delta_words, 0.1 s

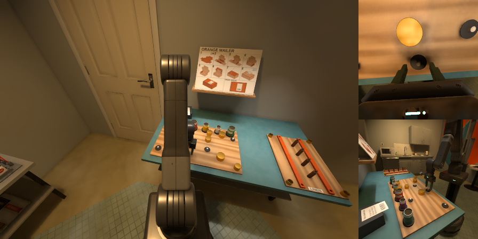R 51 734 530, 0 100 0, 97 0 -24, 59. Base. Camera 1540, 0 65 76, 100 0 0

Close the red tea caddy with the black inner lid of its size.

R down 15 away 1 close 28 B500500500
